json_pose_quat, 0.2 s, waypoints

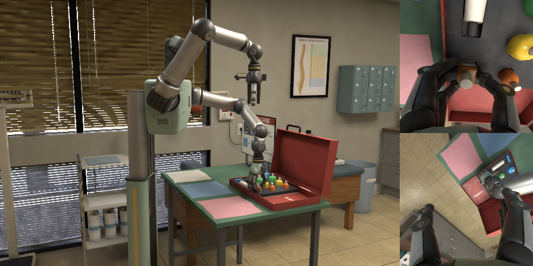R 482 -51 533, 0 0 -100, 0 100 0, 126, tips 0 -75 145, 23 74 147, 0 74 147, -23 74 147. L 513 90 52, 0 0 -100, 83 56 0, 30, tips 0 25 145, 23 -21 147, 0 -23 147, -23 -4 145. Base. Camera 503 -1680 631, -17 97 -15, 99 17 0
{"right": {"position": [0.482, -0.051, 0.533], "rotation": [0.001, 0.000, -1.000, 0.001], "gripper": 0.126, "thumb": [0.000, -0.075, 0.145], "index": [0.023, 0.074, 0.147], "middle": [0.000, 0.074, 0.147], "ring": [-0.023, 0.074, 0.147]}, "left": {"position": [0.513, 0.090, 0.052], "rotation": [0.002, 0.471, 0.882, 0.000], "gripper": 0.030, "thumb": [0.000, 0.025, 0.145], "index": [0.023, -0.021, 0.147], "middle": [0.000, -0.023, 0.147], "ring": [-0.023, -0.004, 0.145]}, "base": [0.000, 0.000, 0.000]}

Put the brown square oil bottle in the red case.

{"right": {"position": [0.483, -0.051, 0.533]}, "left": {"position": [0.513, 0.090, 0.051], "gripper": 0.031, "index": [0.023, -0.022, 0.147], "middle": [0.000, -0.024, 0.147], "ring": [-0.023, -0.005, 0.145]}}
